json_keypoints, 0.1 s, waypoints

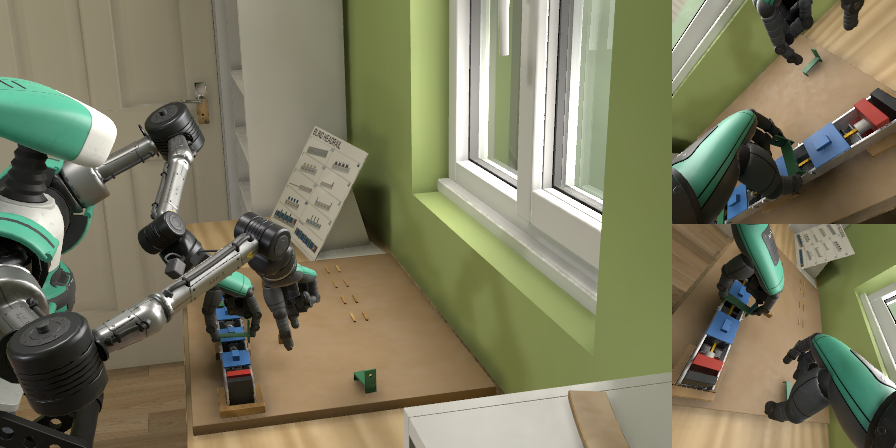R 523 -205 139, 16 -4 -99, 26 97 0, 41, tips 15 9 125, 15 85 126, 6 44 74, -10 40 66, -21 39 59. L 439 -69 86, 3 5 -100, -100 0 -3, 32, tips 15 -12 124, 16 -75 125, 6 -45 62, -11 -43 56, -22 -42 51. Base. Camera 396 -1399 686, 16 94 -30, 98 -18 -4
{"right": {"points": [504.3, -200.0, 257.3, 515.2, -234.0, 138.8, 531.0, -175.3, 139.0], "thumb": [15.1, 8.6, 124.5], "index": [14.7, 84.9, 125.6], "middle": [6.1, 43.9, 73.8], "ring": [-9.8, 40.4, 66.0], "little": [-21.4, 39.4, 59.3]}, "left": {"points": [436.4, -75.5, 205.9, 413.2, -69.3, 85.4, 465.6, -69.4, 86.7], "thumb": [15.4, -12.3, 124.3], "index": [15.6, -74.6, 125.2], "middle": [6.3, -44.8, 62.4], "ring": [-10.5, -42.5, 55.7], "little": [-22.0, -41.8, 50.8]}, "base": [0.0, 0.0, 0.000]}

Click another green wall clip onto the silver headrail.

{"right": {"points": [505.0, -199.5, 257.4, 515.9, -233.9, 138.9, 531.8, -174.5, 139.1], "thumb": [15.1, 9.0, 124.5], "index": [14.8, 85.1, 125.6], "middle": [6.1, 44.0, 73.4], "ring": [-9.9, 40.6, 65.6], "little": [-21.0, 39.4, 59.4]}, "left": {"points": [438.4, -81.3, 202.0, 421.3, -69.1, 82.3, 459.3, -69.2, 82.9], "thumb": [17.7, -34.4, 121.3], "index": [17.8, -53.7, 120.3], "middle": [6.3, -43.6, 63.4], "ring": [-10.3, -42.4, 55.8], "little": [-21.4, -41.3, 51.2]}, "base": [0.0, -0.4, 0.000]}
